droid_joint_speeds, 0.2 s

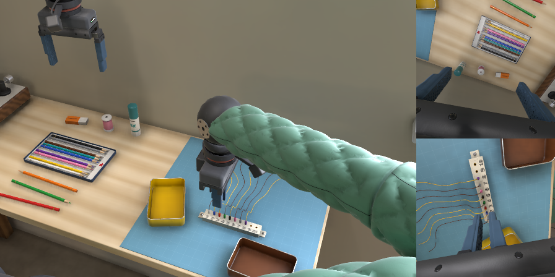R joints -8 111 10 139 105 -76 -32, 479 -396 70, 0 0 -100, -99 14 0, 12. L joints 112 27 -86 107 113 -97 82, 641 -35 257, 0 0 -100, 0 100 0, 110. Torso joints 452. Camera -117 -510 754, 74 17 -65, 22 -97 0

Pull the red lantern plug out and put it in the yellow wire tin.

[-0.12, -0.02, -0.05, 0.02, -0.15, 0.10, 0.03, 0.89, 0.00, 0.00, 0.00, 0.00, 0.00, 0.00, 0.00, 0.00, 0.000]
